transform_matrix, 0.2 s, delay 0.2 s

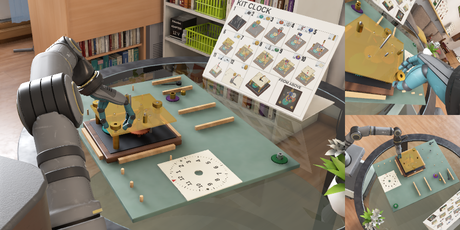R 531 192 99, 0 0 -100, 40 -92 0, 33, tips 12 17 104, 20 63 105, 6 62 105. Base. Camera -297 -236 649, 83 28 -49, 34 -94 3
matrix: 0.918 0.397 0.001 0.531 0.397 -0.918 0.001 0.192 0.002 0.000 -1.000 0.099; gripper: 0.033; thumb: 0.012 0.017 0.104; index: 0.020 0.063 0.105; middle: 0.006 0.062 0.105
base: 0.000 0.000 0.000

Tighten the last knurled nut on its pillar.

matrix: 0.220 0.975 -0.001 0.530 0.975 -0.220 -0.002 0.193 -0.003 -0.001 -1.000 0.100; gripper: 0.034; thumb: 0.013 0.017 0.104
